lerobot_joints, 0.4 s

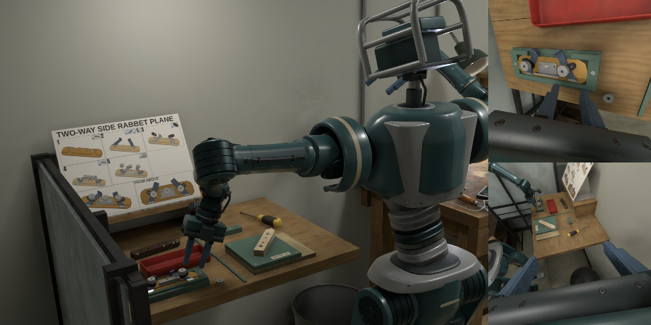R joints 87 60 -48 86 -52 91 -50, 466 -248 456, 14 80 -58, 99 -6 14, 110. L joints 38 102 -68 122 -118 71 25, 274 521 75, 0 36 -93, -14 -92 -36, 35. Torso joints 483. Base. Camera -957 913 714, 88 -40 -27, -42 -90 -5
{"right_j1.pos": 87.5, "right_j2.pos": 60.2, "right_j3.pos": -47.7, "right_j4.pos": 86.2, "right_j5.pos": -51.9, "right_j6.pos": 91.4, "right_j7.pos": -50.0, "right_grip.pos": 100, "left_j1.pos": 38.3, "left_j2.pos": 101.7, "left_j3.pos": -67.9, "left_j4.pos": 122.2, "left_j5.pos": -118.2, "left_j6.pos": 70.8, "left_j7.pos": 25.1, "left_grip.pos": 32, "t1.pos": 483.5, "forward.pos": 0.0, "left.pos": 0.0, "turn_left.pos": 0.0}

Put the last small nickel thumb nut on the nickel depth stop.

{"right_j1.pos": 87.5, "right_j2.pos": 60.2, "right_j3.pos": -47.7, "right_j4.pos": 86.1, "right_j5.pos": -51.9, "right_j6.pos": 91.4, "right_j7.pos": -50.0, "right_grip.pos": 100, "left_j1.pos": 38.3, "left_j2.pos": 95.1, "left_j3.pos": -68.1, "left_j4.pos": 131.2, "left_j5.pos": -129.0, "left_j6.pos": 85.5, "left_j7.pos": 77.7, "left_grip.pos": 32, "t1.pos": 483.5, "forward.pos": -0.2, "left.pos": 0.0, "turn_left.pos": 0.0}
